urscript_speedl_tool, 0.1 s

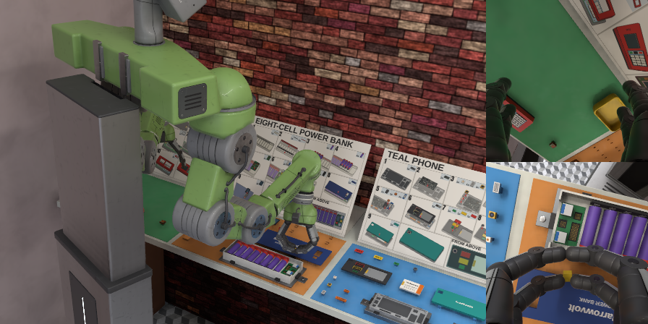R 185 981 1406, -7 96 -26, -96 0 27, 0, tips 19 -7 130, 18 6 129, -18 11 131, -18 -11 131. L -244 919 1811, 0 100 -1, 96 0 29, 126, tips 18 74 147, 18 -74 147, -18 -74 147, -18 74 147. Base. Camera 1029, 2 45 90, 100 -4 0

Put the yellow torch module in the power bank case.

speedl(in_tool([0.147, -0.015, 0.065, -0.20, -0.05, 0.55]), a=5) # right
rq_move(255) # right
set_thumb([0.000, 0.000, 0.000]) # right
set_index([0.000, 0.000, 0.000]) # right
set_middle([0.000, 0.000, 0.000]) # right
set_ring([0.000, 0.000, 0.000]) # right
speedl(in_tool([0.000, 0.000, 0.000, 0.00, 0.00, 0.00]), a=5) # left
rq_move(0) # left
set_thumb([0.000, 0.000, 0.000]) # left
set_index([0.000, 0.000, 0.000]) # left
set_middle([0.000, 0.000, 0.000]) # left
set_ring([0.000, 0.000, 0.000]) # left
set_base([0.000, 0.000, 0.00])
